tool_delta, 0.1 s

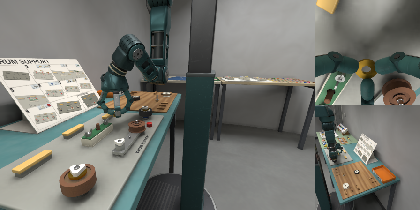R -147 188 518, 1 100 0, 98 -1 -22, 24, tips 0 -22 137, 17 10 137, -17 10 137. Base. Camera 234, 0 28 96, 100 1 0

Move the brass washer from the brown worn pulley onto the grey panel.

R501500505500500501485t500508495i491496494m509496495 B500500500
